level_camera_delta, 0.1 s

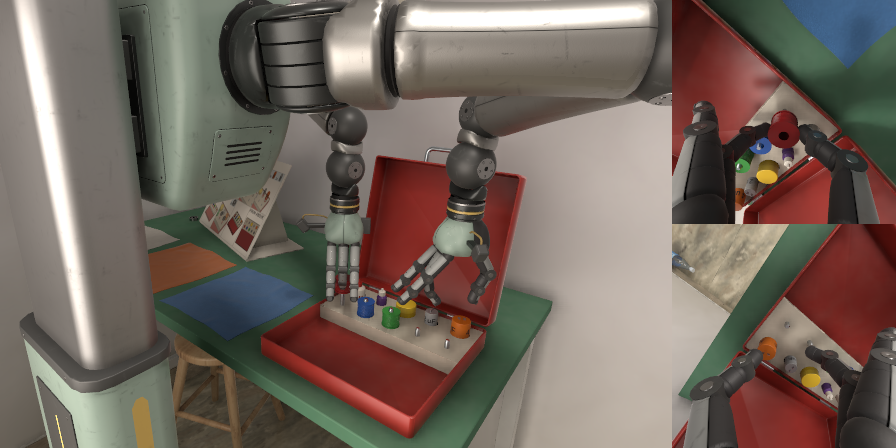R 218 346 661, 0 100 0, -99 0 -11, 49, tips 0 -34 145, 23 101 131, 0 33 147, -23 101 131. L 24 383 803, 1 100 -2, 4 2 100, 27, tips 0 24 145, 23 -84 143, 0 -21 146, -23 -84 143. Base. Camera 481, 1 31 95, 100 -2 0

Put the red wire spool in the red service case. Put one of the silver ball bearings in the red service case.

R500500500500500500501t500500500i500502498m500500500r500502498 L500504501500500500486t500493498i500496497m500512497r500496497 B500500500
